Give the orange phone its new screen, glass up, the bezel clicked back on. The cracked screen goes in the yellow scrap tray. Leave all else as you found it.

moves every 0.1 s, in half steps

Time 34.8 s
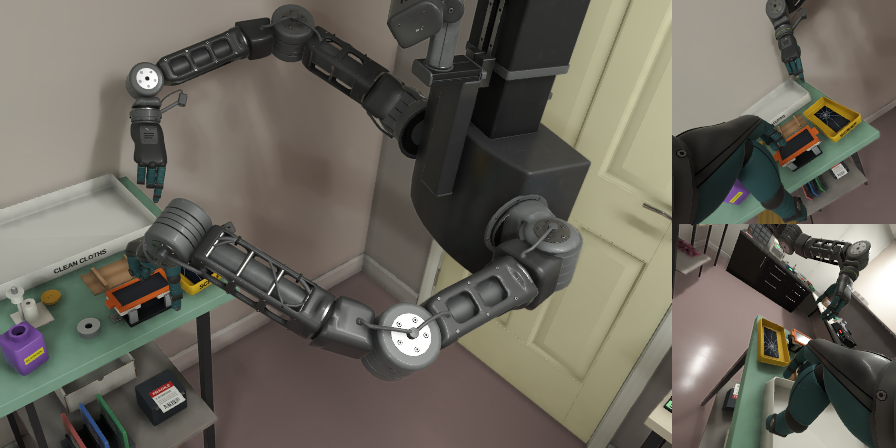C538 R418701528489599495532499405039t515510624i515584626m506544574r490540566e485638601 L440690443499600500566501425085t515503624i524403625m507403625r490460566e535671402

L517492479
L505498494
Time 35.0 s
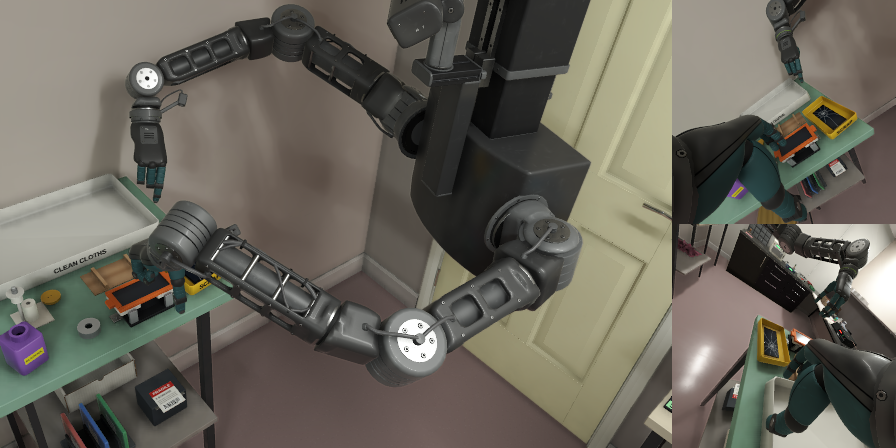C538 R418701528489599495532499405039t515510624i515584626m506544574r490540566e485638601 L442689441500600500566500425085t515503624i524403625m507403625r490460566e537672400

hold
hold
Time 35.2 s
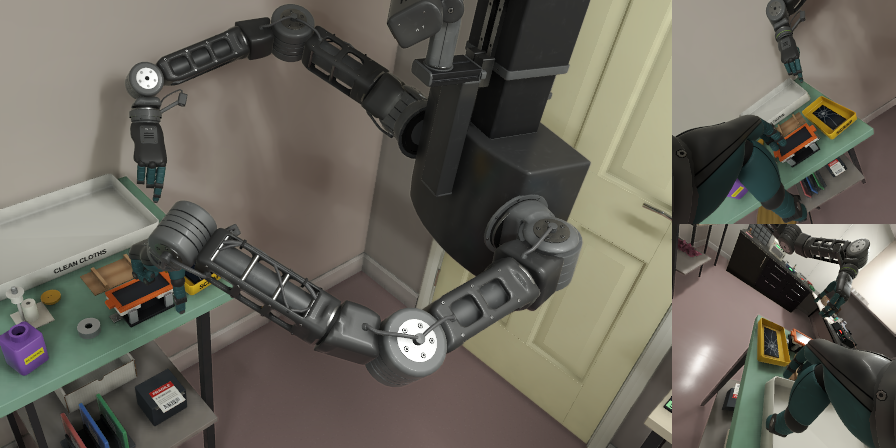C538 R418701528489599495532499405039t515510624i515584626m506544574r490540566e485638601 L442689441500600500566500425085t515503624i524403625m507403625r490460566e537672400

hold
hold
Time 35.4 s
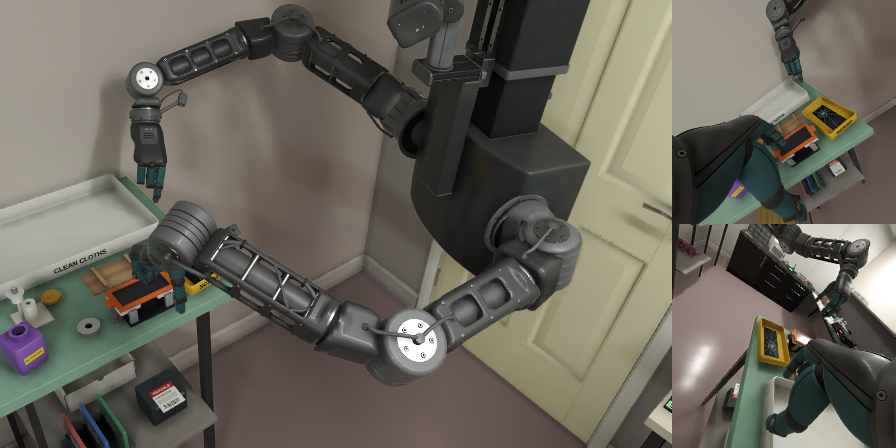C538 R418701528489599495532499405039t515510624i515584626m506544574r490540566e485638600 L442689441500600500566500425085t515503624i524403625m507403625r490460566e537671400

hold
hold
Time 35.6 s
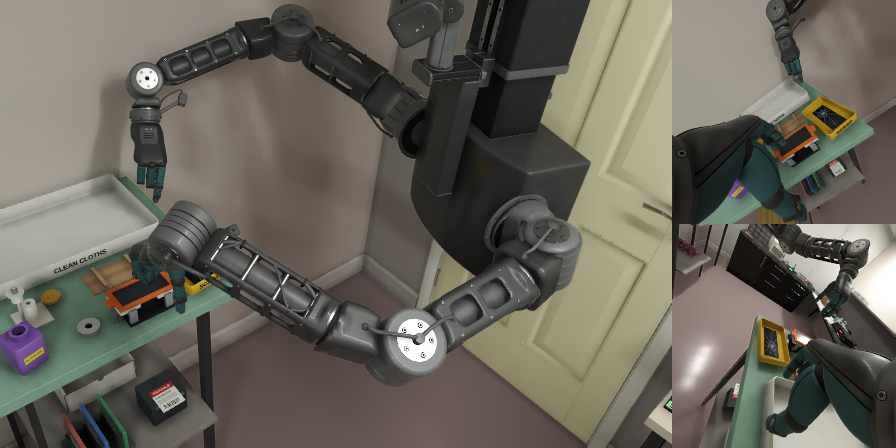C538 R418701528489599495532499405039t515510624i515584626m506544574r490540566e485638600 L442689441500600500566500425085t515503624i524403625m507403625r490460566e537671400

hold
hold
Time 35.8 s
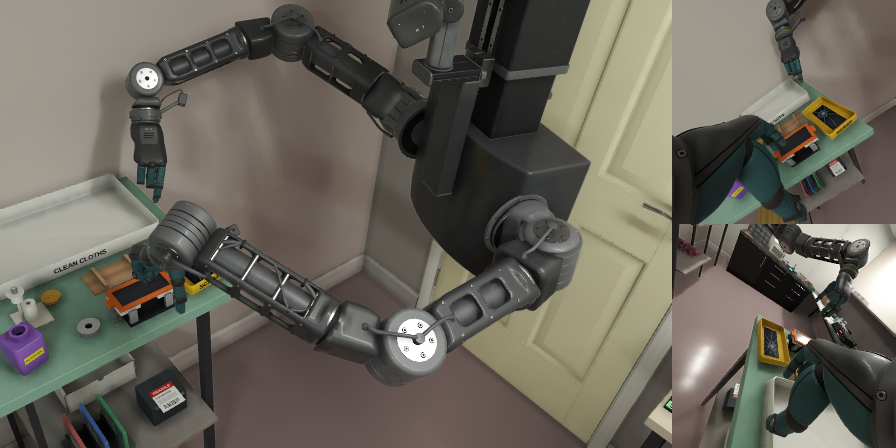C538 R418701528489599495532499405039t515510624i515584626m506544574r490540566e485638600 L442689441500600500566500425085t515503624i524403625m507403625r490460566e537671400

done
